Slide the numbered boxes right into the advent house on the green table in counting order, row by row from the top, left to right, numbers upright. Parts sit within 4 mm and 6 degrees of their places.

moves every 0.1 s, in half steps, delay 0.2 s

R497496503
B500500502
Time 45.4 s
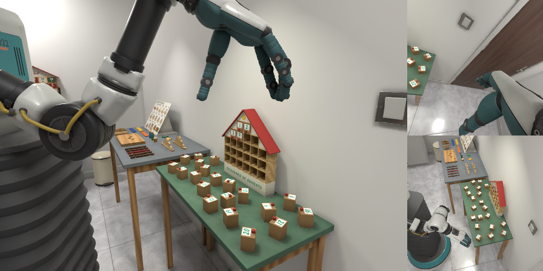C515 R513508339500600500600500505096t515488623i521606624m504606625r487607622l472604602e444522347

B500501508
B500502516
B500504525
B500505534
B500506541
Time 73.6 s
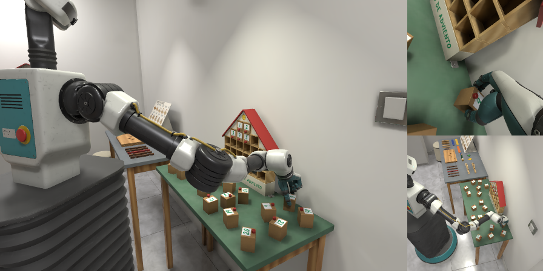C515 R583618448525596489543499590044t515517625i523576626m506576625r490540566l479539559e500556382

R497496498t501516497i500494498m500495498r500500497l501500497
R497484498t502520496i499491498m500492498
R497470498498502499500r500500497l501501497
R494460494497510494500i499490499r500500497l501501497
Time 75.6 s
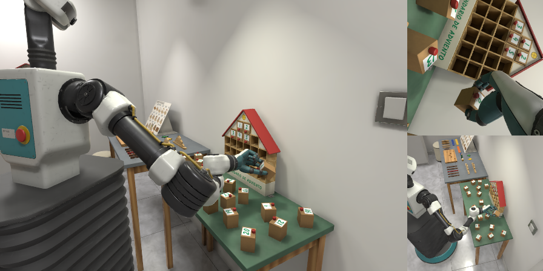C515 R556588458597523489515488598040t515519624i523574626m506574625r490542556l478542551e488562364

R462442585493452461500
R477448575491458467500
R490456561492466474500
R497470537495480485500
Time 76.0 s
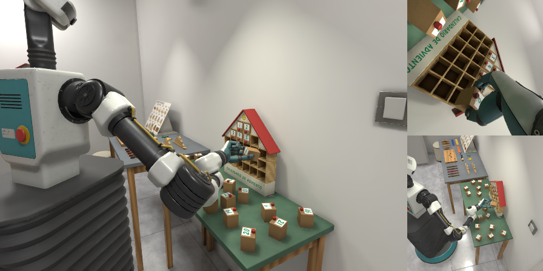C515 R545577474598496518481494598040t515519624i523574626m506574625r490542556l478542551e489562366

hold
hold
R498496499500498500500
hold
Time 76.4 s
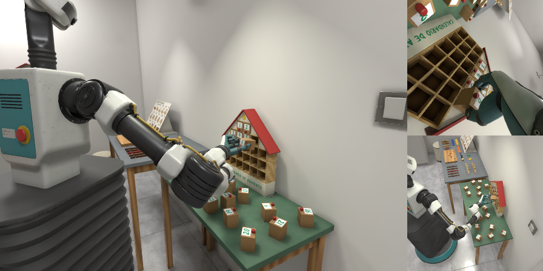C515 R543571483593486534466501594040t515519624i523574626m506574625r490542556l478542551e493558369

hold
hold
hold
hold
R498494503
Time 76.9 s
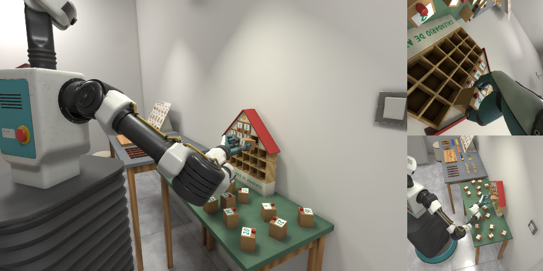C515 R543572483593486534465501594040t515519624i523574626m506574625r490542556l478542551e494557369

hold
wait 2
R500492504498500499500
R504488509
R506486513
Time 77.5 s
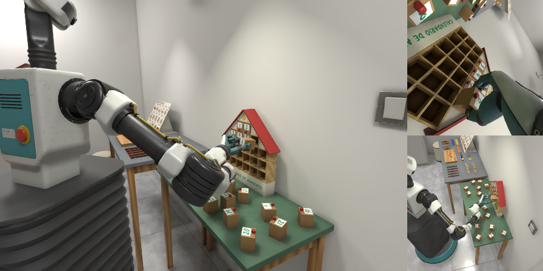C515 R544571484593486534465501594040t515519624i523574626m506574625r490542556l478542551e494557369

R508488514
R509490512501498498500
R512492512502496497500
R517498507503490490500
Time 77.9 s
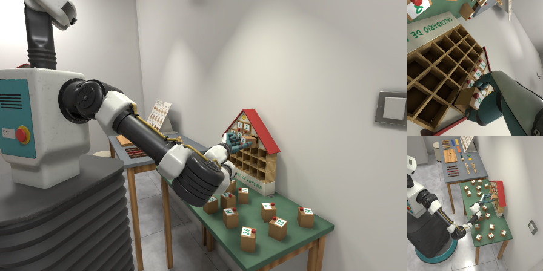C515 R545570486593486534465502594040t515519624i523574626m506574625r490542556l478542551e494559371

R523504504506484485500
R527508502508482482500
R529508503509482484500t500518496r500501500
R518504501505488491500
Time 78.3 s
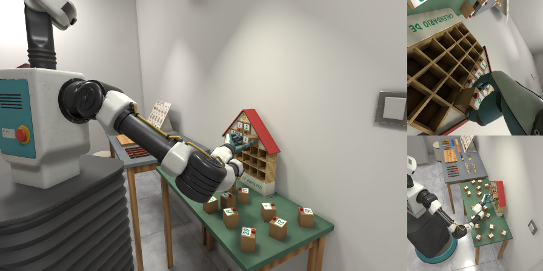C515 R548570487590480539460502592040t515519624i523574626m506574625r490542556l478542551e496556372

hold
hold
hold
R499498502t501510499i500495499m500495499
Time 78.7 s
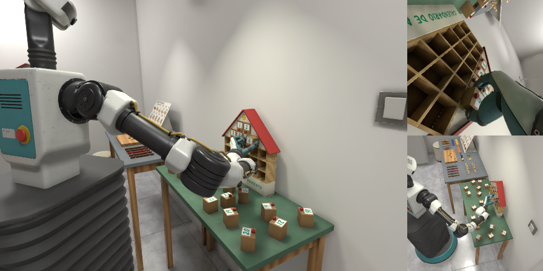C515 R552571488584472546452501588040t514519624i523574625m506574625r490543556l478542551e498554374

R499498502500500500500t500501500i500499500m500499500
R499500502t500498500i500502500m500502500
R497500498t500497500i500505500m500504500
R485500494500502500500t500495500i500507500m500506500r500499502l500499501
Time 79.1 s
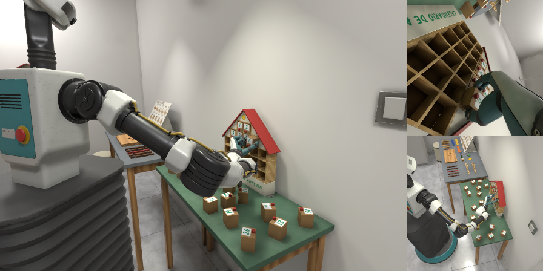C515 R552571488584472546452501588043t514517625i523575625m506575625r490543556l478542551e498555374

R470498487i501506500r500497503l500499504
R457496482500504500500t501498500r500498506l500499503
R455494474500506500500i501500500r500500504l501499505
R472490468500508500500i500499500r500500503
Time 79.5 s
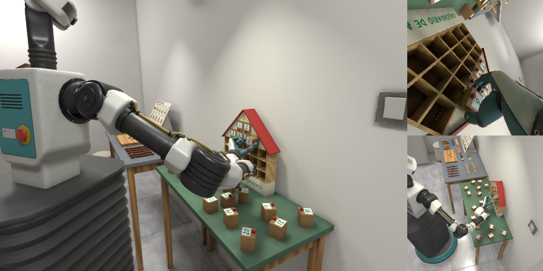C515 R549571486585472546453501588053t514513625i523581625m506581625r490541558l478541553e498554373

R498484464r500500502l500500503
R524484479501504498500r500500502l500500502
R537488496r500500502
R540494511500502500500r500500502
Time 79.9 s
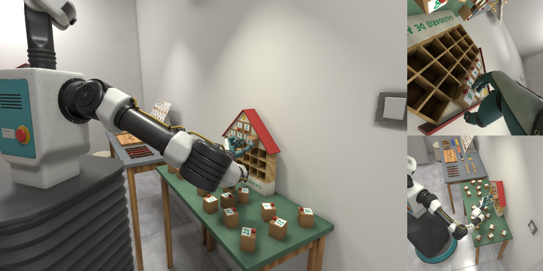C515 R546570480586472542456501590053t515513624i524581625m506581625r490541563l478540557e499549368

R535496516r500500502l501500501
R524498514
R516496509
Rl500499501
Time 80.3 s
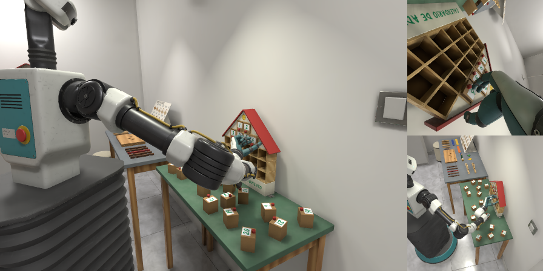C515 R554569482587472541457501590052t515513625i524580625m506581625r490541565l479540559e499549371

hold
hold
R496496500i500502501
R485496494
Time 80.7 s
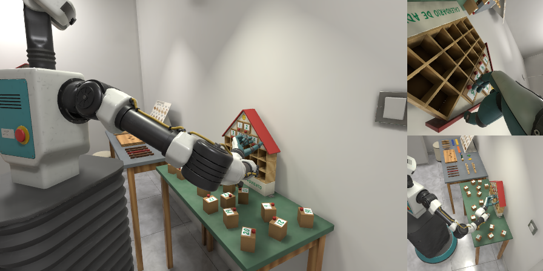C515 R554569483587472542457501590052t515513624i523579625m506581625r490541566l478539560e499550372

R469496489
R459498488502502501500
R452504495508512514500i500499500
R453510505516522528500i500499499
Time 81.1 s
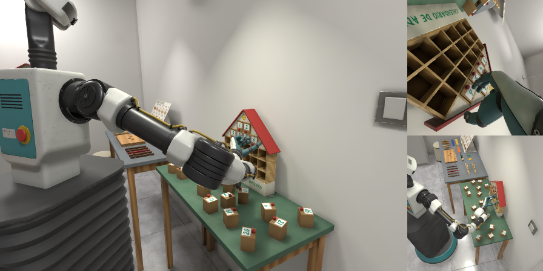C515 R551570481587473542457501590053t515513624i523582626m506581625r490541566l478539560e500548370

R456516516522528538500
R461518523523530544500
R465522528526528547500
R468524530526528547500
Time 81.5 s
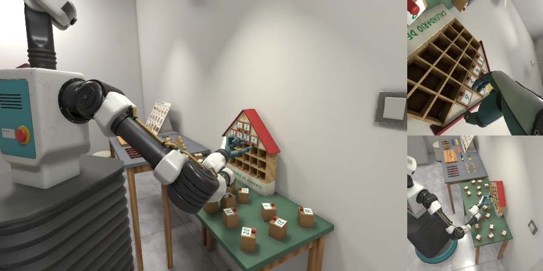C515 R543573482596486526472484595053t515513624i523580625m506581625r490541566l478539560e491562370

R472526532526526547500
R473528535526526547500
R474530540526526547500
R474534545525524549500
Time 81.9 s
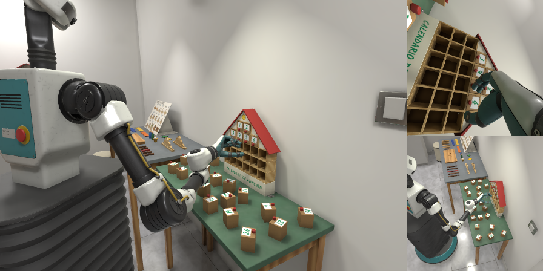C515 R538579487598516508498463593053t515513625i523580625m506581625r490541566l478539560e470586383

R473536551524522551500
R470538556524522551500
R466540566523520553500
R462540577520516553500
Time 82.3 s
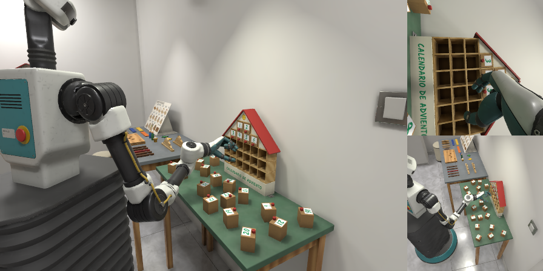C515 R533588496588547498527452584053t515513625i523581625m506581625r490541566l478539560e455595404

R457534590517510550500
R453528600517506542500
R450520605519500532500
R449514604517494522500
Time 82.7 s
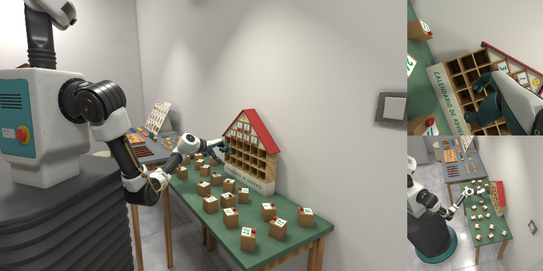C515 R525597512567574498551456573053t515513625i523581625m506581625r490541566l478539560e446594425

R442506603515484511500
R437502600511476504500
R431498594507464500500
R430496584499454497500
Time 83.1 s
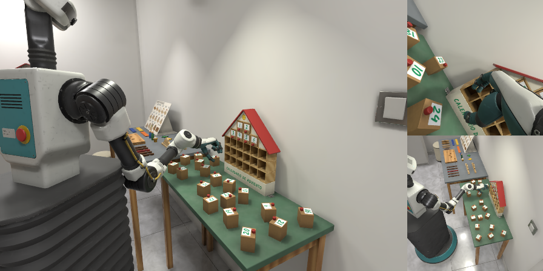C515 R514601533556582509553456572053t515513625i523581625m506581625r490541566l478539560e440589440

R438492566490448497500
R451488545486450496500
R460484532486452496500
R466484522489460496500
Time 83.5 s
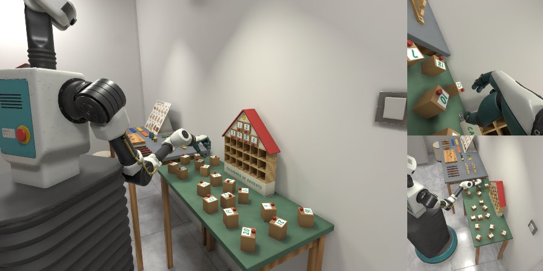C515 R501600550551582524526458587053t515513625i523581625m506581625r490541566l478539560e436585448

R480488511493474496500
R489490503
hold
R498496499
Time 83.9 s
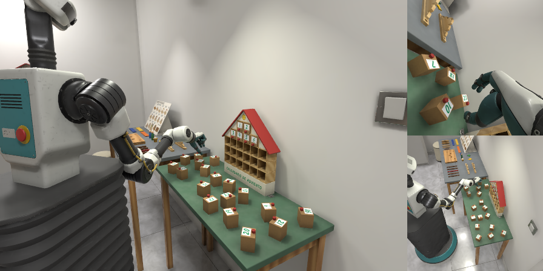C515 R496599553548583529508463592053t515513625i523581625m506581625r490541566l478539560e436584449

hold
B502504496
B507514483
B515528465
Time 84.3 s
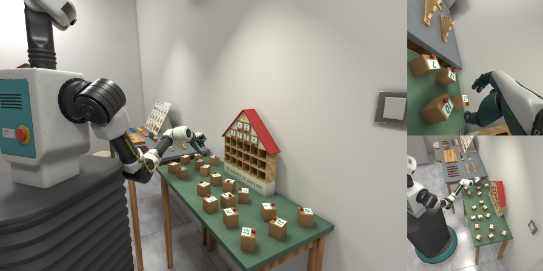C515 R497598553548583529508463592053t515513625i523581625m506581625r490541566l478539560e436584449

B522540450
B527547442
B526547443
B523542449
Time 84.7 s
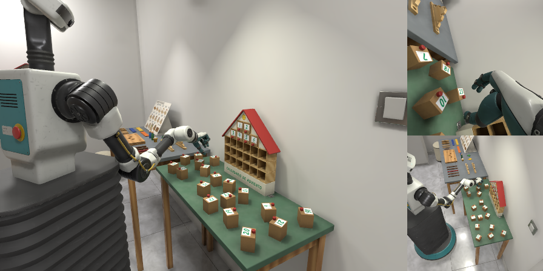C515 R502598551551583524518463591053t515513625i523581625m506581625r490541566l478539560e431584453

B516529464
B508513482
hold
hold
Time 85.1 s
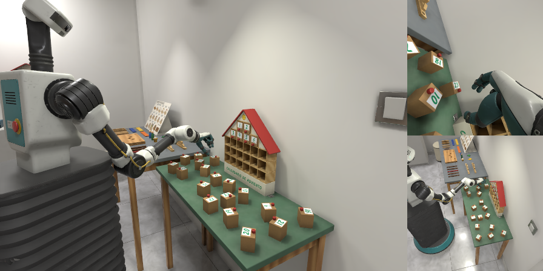C515 R507598550554582517529463588053t515513625i523581625m506581625r490541566l478539560e425584461

hold
hold
hold
hold
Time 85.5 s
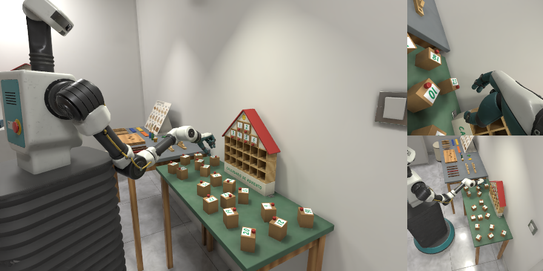C515 R509598548554583517530463588053t515513625i523581625m506581625r490541566l478539560e425584461

hold
hold
hold
hold
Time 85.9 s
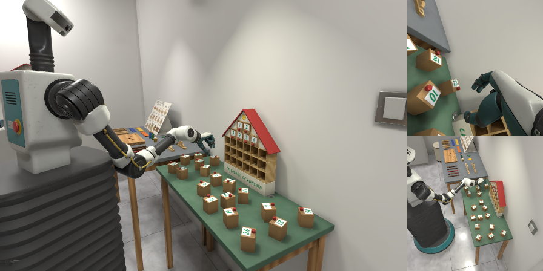C515 R509598549554583517530463588053t515513625i523581625m506581625r490541566l478539560e425584461

R498500508503508503500
R497504518507518511500
R492506533512528516500
R486508546515532521500
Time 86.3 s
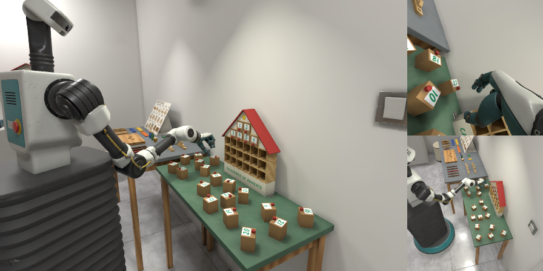C515 R509599549553583516533462586053t515513625i523581625m506581625r490541566l478539560e425584462

R478506560517532528500
R470504566516530536500
R460500565512522545500
R446500557508510550500
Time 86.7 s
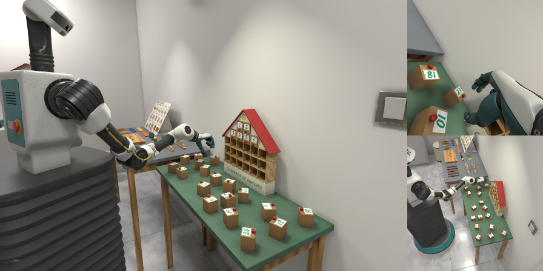C515 R506601559542590515556462573053t515513625i523581625m506581625r490541566l478539560e425578469

R429502548503496553500
R414506537502486551500
R404510528499478546500
R398516520500474542500
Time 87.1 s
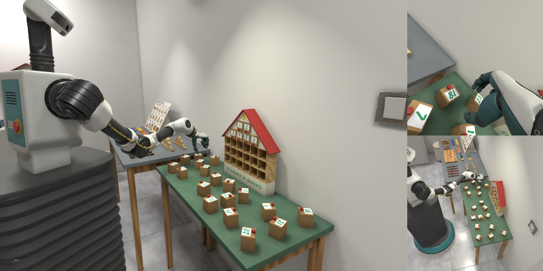C515 R494603570511598517570480569053t515513625i523581625m506581625r490541566l478539560e427569478

R413518512501474534500
R432520505500478527500
R462512501502488515500
R483502501
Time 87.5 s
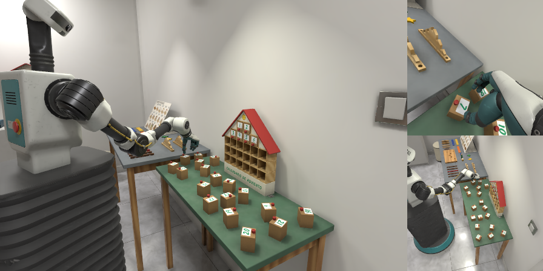C515 R475607573483597516560497580053t515513625i523581625m506581625r490541566l478539560e425567480

hold
hold
hold
hold
R499498498
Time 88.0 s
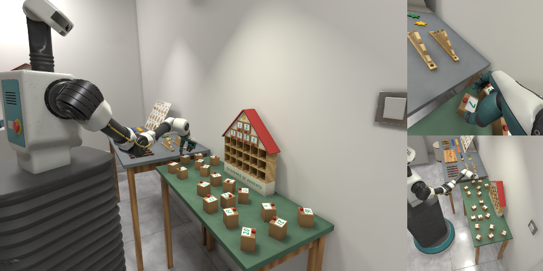C515 R471608574478596516558500582053t515513625i523581625m506581625r490541566l478539560e424568480

R499498496
hold
R499498498
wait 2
R496516501
R493536502
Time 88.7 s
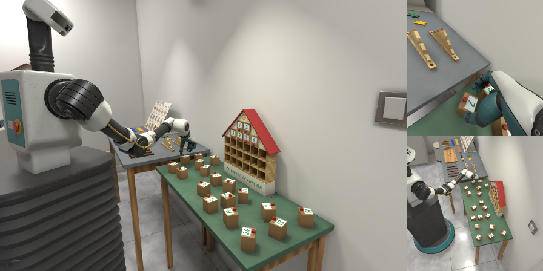C515 R472608573478596516558500582053t515513625i523581625m506581625r490541566l478539560e424568479

R493548502
R498544501t500505500i500495500m500495500
R498530499
R498518499t500505500m500495500
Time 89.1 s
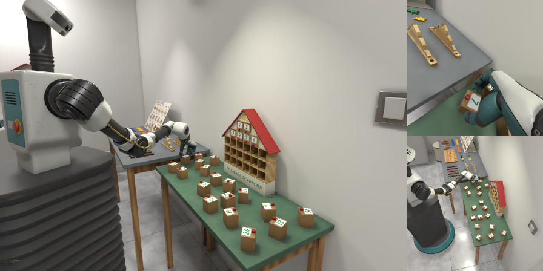C515 R471614574478596516558500582053t515513625i523581625m506581625r490541566l478539560e424568479

R498506499t500504500i500496500m500495500
Rt500499500i500501500m500498500
R498498499498500499500t500506499i500498500m500497499l501500499
R496496499t500513497i500495499m500495498r500500497l501500497
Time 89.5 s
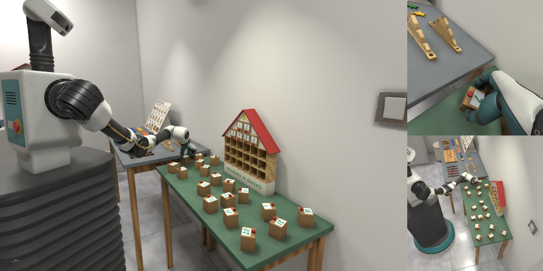C515 R471619574478596516558500582044t515517625i524576625m506576626r490541566l478539560e425568479

R496484499t501518497i499492499m500492498
R501468496502502501500r500500497
R519442485505512504500t501517497i499491499m499490498r500500497l501501497
R539426468507522504500t501516497
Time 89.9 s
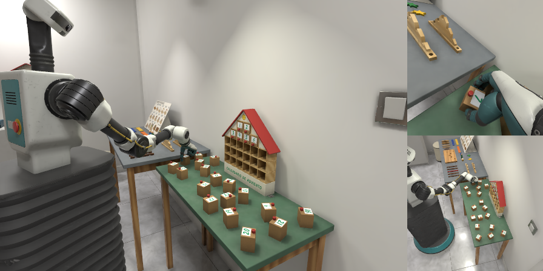C515 R471619574478596515558500582041t515519624i524575625m507575625r490541564l479539557e425568479

R560414453511526497500r500500497
R566416445514524487500r500501497l500500498
R562430445515508471500
R548446452511490457500r500501497l500500498
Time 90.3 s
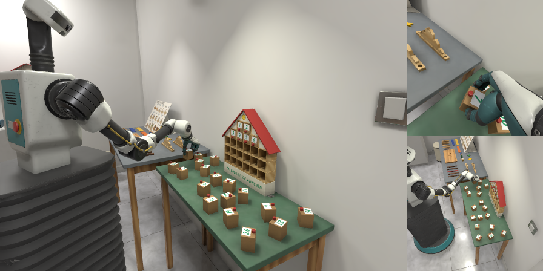C515 R478606569479595523567497574040t515519624i523575625m506575625r490541561l479540555e425572476

R532468463505472449500
R521480473500462450500
R514492479495460453500r500501499l500501499
R514492479493460452500
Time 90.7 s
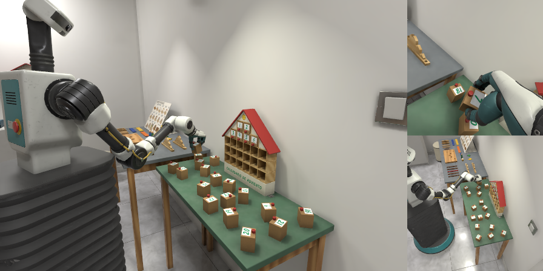C515 R489596560501595530561475575040t515519624i523575625m506575625r490542557l479540552e424578469

R519492478489462451500
R526490474488466449500
R533492472484470447500
R539492466482474447500
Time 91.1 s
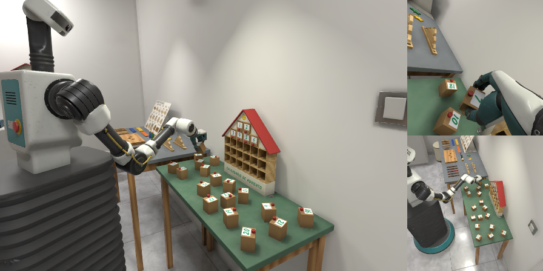C515 R494594556524592529529464589040t515519624i523575625m506575625r490542557l478541551e426582464

R542490462483474445500
R543488454483476445500
R541486447483478443500
R538480440484480441500
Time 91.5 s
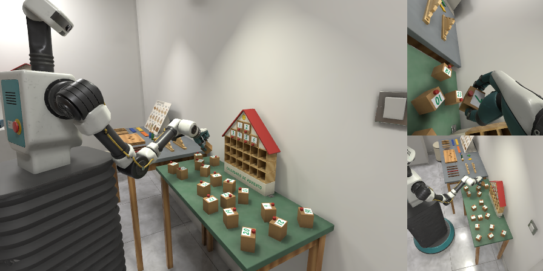C515 R502593550550582527499469595040t515519624i523575625m506575625r490542557l478541551e428584460

R535476437484480441500
R537468438483482443500
R538462449486484450500
R534464462487488459500
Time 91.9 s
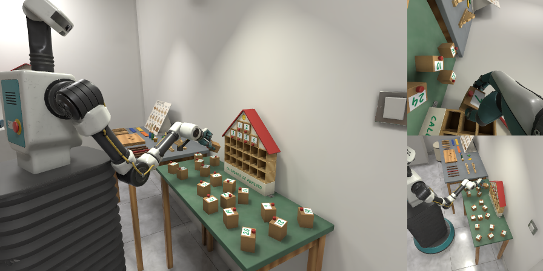C515 R512588537576558529474487596040t515519624i523575625m506575625r490542557l478541551e431589448

R523474480493494475500
Rt500517497r499501499l500501499
hold
hold
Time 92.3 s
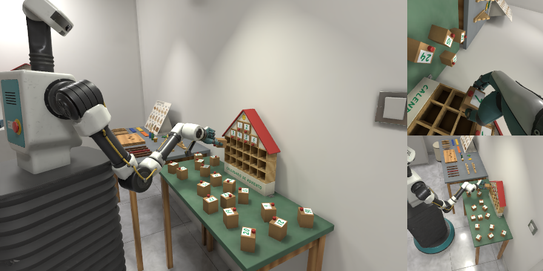C515 R519583531586541531466501594040t515519624i523575625m506575625r490542557l478541551e435590443

hold
hold
R501494502500498500500
R505492506
R507488511
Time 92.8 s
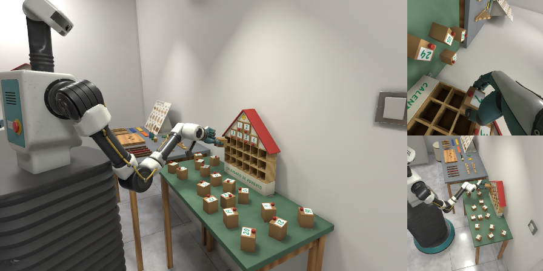C515 R519583531586540531466501594040t515519624i523574625m506574625r490543556l478542551e435590443

R509488513
R509490513501498498500
R509494511501496496500
R515500506505490491500
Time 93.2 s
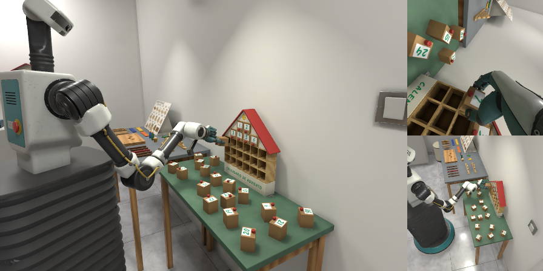C515 R521581533586540531465501594040t515519624i523574625m506574625r490543556l478542551e437589445

R522506502508482486500
R527508500509480484500
R525506501509482484500
R515502500
